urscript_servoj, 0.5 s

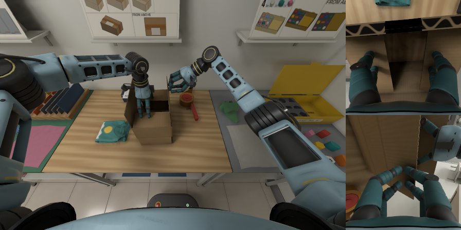R joints 69 14 -50 55 95 -81 -62, 601 6 266, -3 75 -66, -2 66 75, 2, tips 19 -10 131, 19 8 130, -19 9 131, -19 -10 131. L joints 106 27 -115 82 -73 75 49, 537 133 202, 0 1 -100, 100 0 0, 112, tips 19 66 131, 19 -66 131, -19 -66 131, -19 66 131. Torso joints 765. Base. Head 0 52. Camera 131 0 639, 62 0 -79, 0 -100 0
servoj([1.2117, 0.2457, -0.8640, 0.9561, 1.6641, -1.4098, -1.0765]) # right
rq_move(251) # right
set_thumb([0.019, -0.010, 0.131]) # right
set_index([0.019, 0.008, 0.130]) # right
set_middle([-0.019, 0.009, 0.131]) # right
set_ring([-0.019, -0.010, 0.131]) # right
servoj([1.8528, 0.4735, -2.0081, 1.4275, -1.2759, 1.3166, 0.8599]) # left
rq_move(0) # left
set_thumb([0.019, 0.066, 0.131]) # left
set_index([0.019, -0.066, 0.131]) # left
set_middle([-0.019, -0.066, 0.131]) # left
set_ring([-0.019, 0.066, 0.131]) # left
set_torso([0.765])
set_base([0.000, 0.000, 0.0000])
set_head([0.0010, 0.9001])

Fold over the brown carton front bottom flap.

servoj([1.2283, 0.2044, -0.8929, 0.9347, 1.6282, -1.3970, -1.0554]) # right
rq_move(243) # right
set_thumb([0.019, -0.009, 0.131]) # right
set_index([0.019, 0.012, 0.132]) # right
servoj([1.8518, 0.4732, -2.0086, 1.4270, -1.2765, 1.3154, 0.8598]) # left
set_middle([-0.019, -0.065, 0.131]) # left
set_base([0.000, 0.000, 0.0001])
